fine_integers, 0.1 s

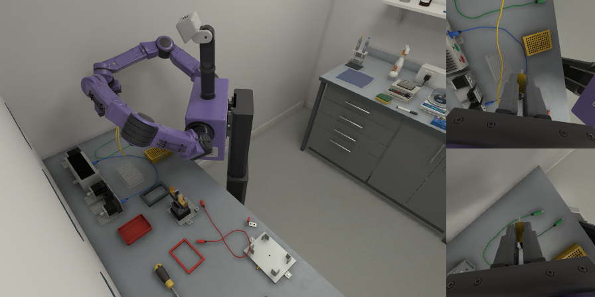R 565 -188 1085, -2 -25 -97, -96 -28 9, 13. L 434 106 1184, -12 -24 -96, -93 -30 19, 13. Base. Camera -53 1027 1933, 2 -72 -69, -100 -5 3
56481,-18806,108495,23469,-17416,1924,1314,43441,10614,118401,23368,-16696,569,1349,0,0,0

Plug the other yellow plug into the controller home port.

57232,-16064,115504,27299,-13731,1852,0,42613,15670,118024,27401,-13078,493,0,13,0,1
